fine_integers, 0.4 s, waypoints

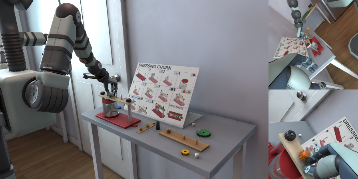R 471 -16 137, 5 0 -100, 98 17 5, 8, tips 13 29 104, 19 47 104, 5 52 105, -8 36 46. L 423 378 229, 0 0 -100, -16 99 0, 35, tips 13 -15 104, 20 -63 105, 5 -63 105, -8 -34 56. Base. Camera -184 -902 469, 66 70 -27, 72 -69 -7
47127,-1604,13701,19973,23743,598,787,1325,2908,10448,1905,4661,10364,538,5248,10495,-828,3609,4648,42292,37792,22935,-2468,31279,72,3540,1281,-1528,10425,1957,-6347,10547,529,-6310,10507,-817,-3394,5556,0,0,0

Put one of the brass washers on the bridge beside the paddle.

47124,-1644,13951,19976,23745,604,1089,1334,2721,10453,1911,4861,10368,560,5343,10487,-824,3550,4697,42297,37778,22937,-2468,31276,95,3525,1323,-1533,10499,1955,-6335,10547,532,-6316,10503,-815,-3394,5566,-2,2,0
